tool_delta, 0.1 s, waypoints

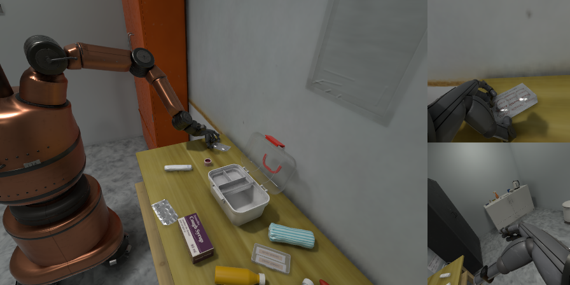R -518 229 287, 93 29 -24, -28 11 -95, 81, tips 13 -10 103, 18 89 104, 3 90 105, -11 90 102. L 32 588 896, 49 82 -29, -51 0 -86, 31, tips 14 -10 91, 13 -71 92, 5 -37 62, -8 -34 55. Camera 589, 2 54 84, 100 -3 0

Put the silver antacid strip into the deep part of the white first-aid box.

R500500500 L501499498499501500485t499499499i501506499m500500497r500500499
